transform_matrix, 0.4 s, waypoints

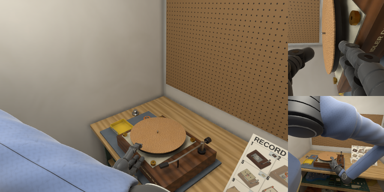R 589 -400 137, 96 17 -23, -23 -3 -97, 44, tips 0 -50 182, 15 14 189, -15 18 190. Base. Camera 121 -863 796, 67 58 -47, 63 -77 -5
matrix: 0.168 -0.233 0.958 0.589 -0.986 -0.027 0.167 -0.400 -0.013 -0.972 -0.235 0.137; gripper: 0.044; thumb: 0.000 -0.050 0.182; index: 0.015 0.014 0.189; middle: -0.015 0.018 0.190
base: 0.000 0.000 0.000

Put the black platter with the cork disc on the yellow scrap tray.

matrix: 0.169 -0.199 0.965 0.616 -0.986 -0.023 0.168 -0.394 -0.011 -0.980 -0.200 0.122; gripper: 0.038; thumb: 0.000 -0.044 0.178; index: 0.015 0.013 0.189; middle: -0.015 0.017 0.190
